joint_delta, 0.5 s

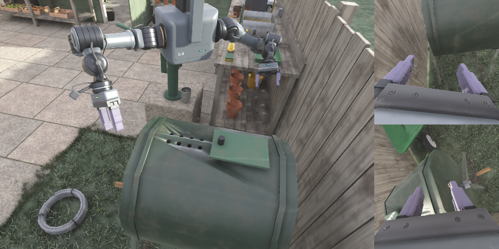R joints 115 70 -92 82 -84 1 -16, 573 -521 1123, 50 2 -87, -76 -47 -45, 59. L joints -20 59 36 142 -61 -10 -115, 429 290 1028, 72 -45 -52, -66 -68 -32, 94. Torso joints 354. Base. Camera 1161 -523 1641, -66 32 -68, 40 92 4

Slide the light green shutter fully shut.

R627342280520589578471500 L501501501500499501502500 B500500500
